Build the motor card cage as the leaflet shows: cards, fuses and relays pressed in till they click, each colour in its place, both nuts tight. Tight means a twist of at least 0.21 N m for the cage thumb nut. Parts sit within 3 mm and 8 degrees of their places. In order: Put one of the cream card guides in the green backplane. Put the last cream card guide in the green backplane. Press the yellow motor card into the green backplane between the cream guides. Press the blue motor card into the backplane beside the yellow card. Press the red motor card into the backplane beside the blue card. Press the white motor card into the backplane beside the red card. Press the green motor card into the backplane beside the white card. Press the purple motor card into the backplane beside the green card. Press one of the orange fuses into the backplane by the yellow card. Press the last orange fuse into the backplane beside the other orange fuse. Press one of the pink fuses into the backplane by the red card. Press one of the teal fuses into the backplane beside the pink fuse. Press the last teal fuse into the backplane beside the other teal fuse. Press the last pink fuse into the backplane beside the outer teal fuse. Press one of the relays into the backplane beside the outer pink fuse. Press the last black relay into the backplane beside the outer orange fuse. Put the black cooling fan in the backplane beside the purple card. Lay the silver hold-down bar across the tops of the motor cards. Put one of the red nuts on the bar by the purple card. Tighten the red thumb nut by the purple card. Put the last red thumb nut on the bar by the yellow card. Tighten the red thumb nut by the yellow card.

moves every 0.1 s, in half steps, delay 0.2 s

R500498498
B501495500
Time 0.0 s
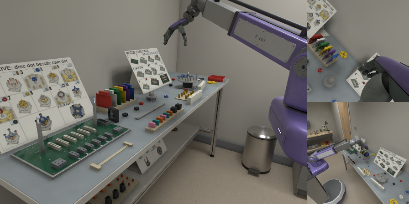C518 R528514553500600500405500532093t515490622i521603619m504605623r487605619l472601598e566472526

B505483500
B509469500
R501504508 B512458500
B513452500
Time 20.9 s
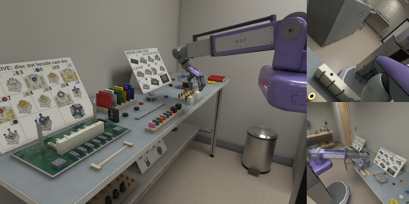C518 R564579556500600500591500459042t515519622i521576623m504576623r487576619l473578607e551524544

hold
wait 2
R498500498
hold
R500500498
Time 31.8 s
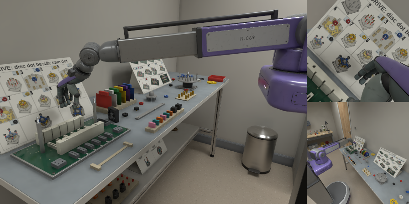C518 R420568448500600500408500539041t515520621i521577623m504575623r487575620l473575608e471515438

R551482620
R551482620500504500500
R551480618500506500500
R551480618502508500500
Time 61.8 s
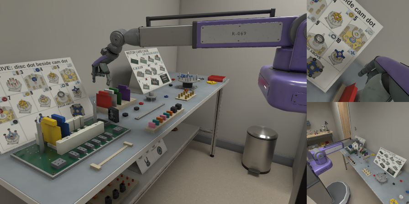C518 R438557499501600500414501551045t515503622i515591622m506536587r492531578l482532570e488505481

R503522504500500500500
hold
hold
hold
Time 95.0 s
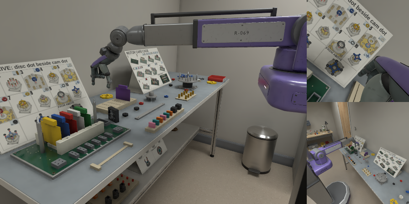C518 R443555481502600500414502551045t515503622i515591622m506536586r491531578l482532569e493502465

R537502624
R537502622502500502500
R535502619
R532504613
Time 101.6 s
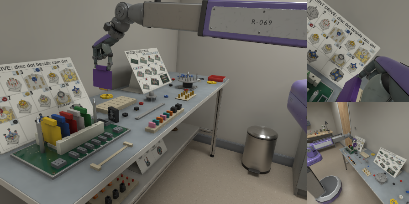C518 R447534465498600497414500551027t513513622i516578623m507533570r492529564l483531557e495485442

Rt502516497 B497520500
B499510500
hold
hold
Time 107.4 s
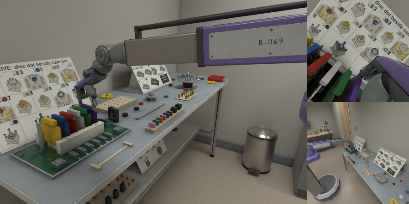C518 R436569445501600501414501552028t515513622i515578623m507533570r492529564l483531557e482515421

hold
Rt501513498i501485499
R500512502t500504500i500495500r500500499
R502510502t500499500i501500500r500499500l500500501
R502508500500500500500i501500500r499500500l499500500
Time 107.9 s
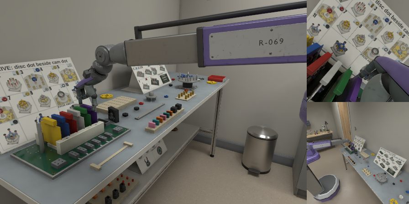C518 R436569445502600501414501552027t515513622i515579623m507533570r492529564l483531557e482515421

R502506500t500498500r500500499l501500500
R502500500i499500500r500501500l501500500
R502482500t500495500i500502500
R502462500t500492500i500507499m500500505r500500503l500500502
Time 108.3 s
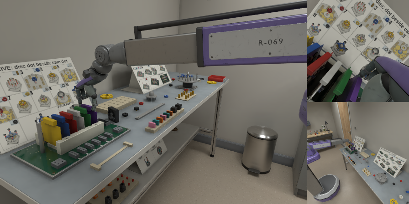C518 R436569445502600501415502552029t515513622i516581623m507533570r492529564l482531557e482515421

R508444503t500491500i500510499m499501510r499501505l500500507
R515440510t500495500m499502511r499501506l500500510
R528460520t500499500m499503510l500500505
R543484530m500503507r500501503l500500505
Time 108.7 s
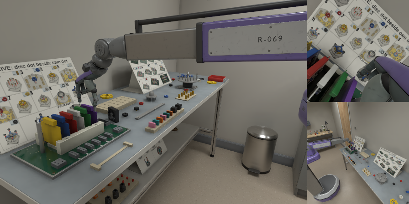C518 R436562445502600501414501552041t515505622i515588622m507533575r492529567l483531559e483509421

R563508540m500502505r500501503l500500505
R581524547r500501503
R597532547r500501503
R606532542500498502500l500501502
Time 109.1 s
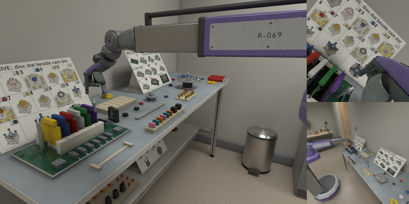C518 R448559453502600501414501552046t515503622i515592622m506536586r492531575l482531567e496507428

R612530535r500500502
R614528527
R617528519l500501501
R617526513l500501501
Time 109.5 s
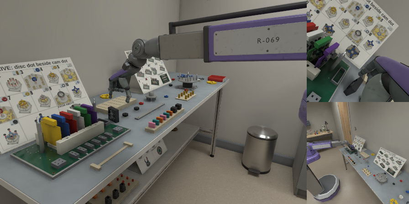C518 R467565460500600501414500551046t515503622i515592622m506536586r492532577l482531569e512512433

R616524507
R610526504
R590530504
R566534502
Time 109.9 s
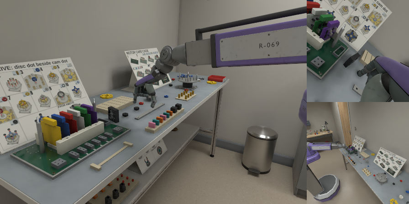C518 R496572464500600501414500551046t515503622i515592622m506536586r492532578l482532570e540518433

R536538503498500500500
R516536500
R506522501
hold
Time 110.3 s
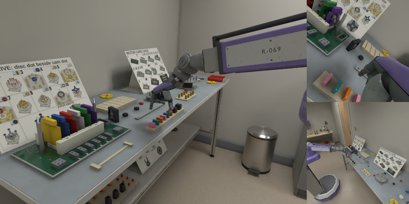C518 R508579464500600500414500551046t515503622i515592622m506536586r492532578l482532570e548522433

R500500500
hold
hold
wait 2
R500500498
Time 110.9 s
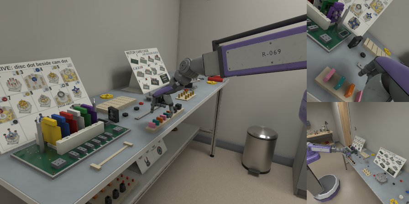C518 R508582464500600500414500551046t515503622i515592622m506536586r492532578l482532570e548525434

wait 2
R500498500
hold
R500502500t500503500i500497501
R498506502t500507500i500493501
R498510504t500510500i500490501
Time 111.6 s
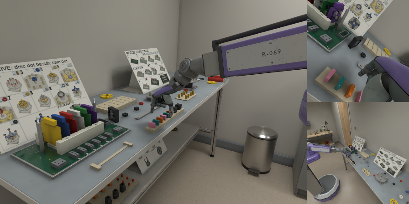C518 R508582464500600500414500551046t515504622i515592622m506536586r492532578l482532570e548525433

R499510504502500500500t500510500i500489501
R500510502i500492500
R500510500t500504500i500495500
R500508500t500504500
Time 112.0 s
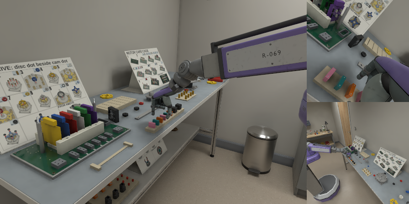C518 R508584465500600501414500551029t515514622i515580623m506536586r492532578l482532570e548526434

R500508500t500501500i500499500
R500510500i500492500m500499499r500499498l501500499
R500510500t500497500i499499500m500500501r499500500l501500500
R500508500t500501500i499500500m500500501
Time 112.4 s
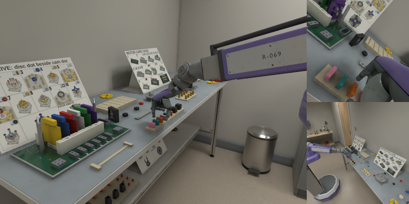C518 R507587465500600501414500551023t515518622i515575623m506536586r492531578l482532570e547529434

Rt500501500i500500499l500500501
Rt500504500i500501500
Ri500501500
hold
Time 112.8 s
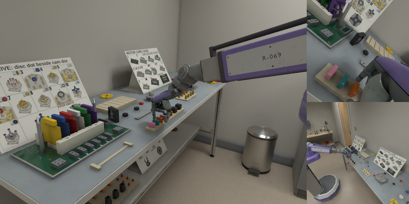C518 R507588465500600501414500551022t515518622i515573623m506536587r491532579l482532570e547530434

R502500500t500502500i500498500
R502502500t500505500i500495500
R500504500
Rt500505500i500495500
Rt500504500i500495500
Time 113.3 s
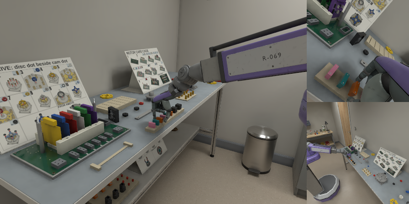C518 R508588465500600501414500551016t515523622i515572623m506536587r491532579l482532570e547530434

Rt500504500i500495500
Rt500500499i500499500
Rt501507498i501493499m500500498r501499498l501500499
Rt501514495i502486497m500498496r501499496l501499497
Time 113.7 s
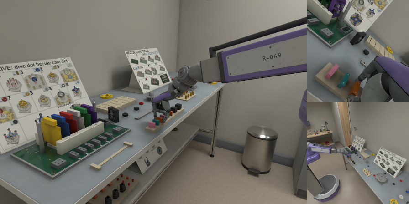C518 R507589465500600501414500551011t515526622i515567623m506536587r491532579l482532570e547531434

Rt502519494i503481496m500498496l502499496
Rm500498496r500499496l502499496
Rm500498496r500499496l502500496
Rm500498496r500499496l501500496
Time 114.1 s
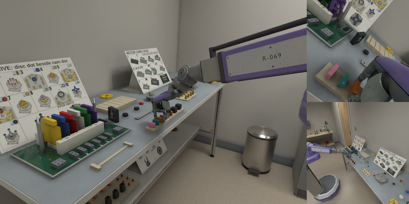C518 R507589465500600501414500551008t515527621i515566623m506534583r492531575l483531567e547531434

Rm500499496r500499496l501499496
R502486498t502518494i502484496m500499496r500499496l501499496
R502466498m501499496r500499496
R497444496m501499496r500499496l500500498
